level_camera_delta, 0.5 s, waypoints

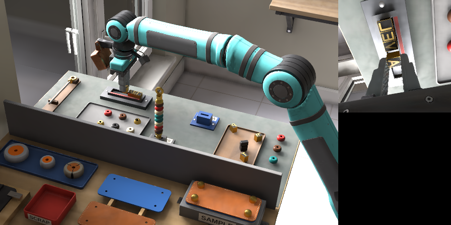R -123 1073 1555, 0 100 0, -35 0 -94, 19. Base. Camera 1127, 2 60 80, 100 -3 0

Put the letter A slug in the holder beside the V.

R502514499500500500492 B500500500
